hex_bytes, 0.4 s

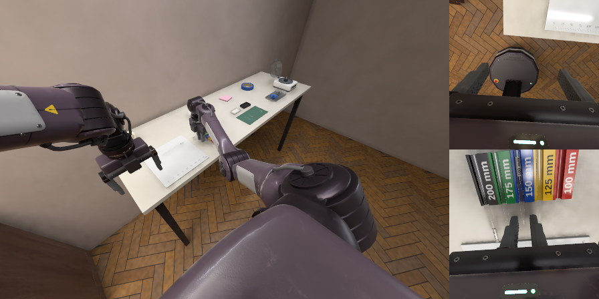R -129 562 623, 0 100 0, 72 0 -69, 17. L -256 391 256, 0 100 0, 70 0 72, 110. Camera 588, 0 72 69, 100 0 0

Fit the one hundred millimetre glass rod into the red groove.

800800805800800800FEE800800800800800800000
